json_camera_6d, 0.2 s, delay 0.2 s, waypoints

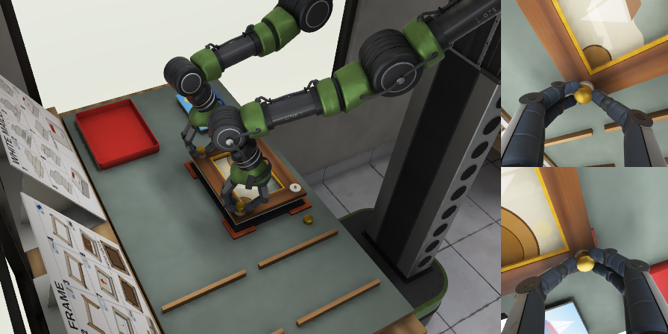R -127 -47 1348, -19 73 65, -93 9 -37, 16, tips 0 -17 144, 12 14 146, -12 17 146. L -22 89 1219, -20 69 70, 98 19 9, 16, tips 0 17 144, 12 -15 146, -12 -17 146. Base. Camera 1886, 5 -70 -71
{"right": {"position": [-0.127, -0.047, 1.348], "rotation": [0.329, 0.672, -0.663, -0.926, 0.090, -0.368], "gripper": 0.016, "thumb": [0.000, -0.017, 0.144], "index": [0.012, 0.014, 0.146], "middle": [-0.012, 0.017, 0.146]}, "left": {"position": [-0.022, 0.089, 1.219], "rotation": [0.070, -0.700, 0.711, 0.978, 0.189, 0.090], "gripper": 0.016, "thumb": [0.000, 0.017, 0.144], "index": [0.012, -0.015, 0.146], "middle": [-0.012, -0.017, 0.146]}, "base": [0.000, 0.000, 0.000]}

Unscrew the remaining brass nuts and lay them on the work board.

{"right": {"position": [-0.129, -0.051, 1.348], "rotation": [0.992, 0.113, -0.048, -0.106, 0.591, -0.799], "gripper": 0.001, "thumb": [0.000, -0.008, 0.141], "index": [0.012, 0.009, 0.144], "middle": [-0.012, 0.012, 0.144]}, "left": {"position": [-0.024, 0.088, 1.218], "rotation": [-0.872, -0.372, 0.316, 0.475, -0.496, 0.727], "gripper": 0.001, "thumb": [0.000, 0.009, 0.142], "index": [0.012, -0.008, 0.144], "middle": [-0.012, -0.011, 0.144]}, "base": [0.000, 0.000, 0.001]}
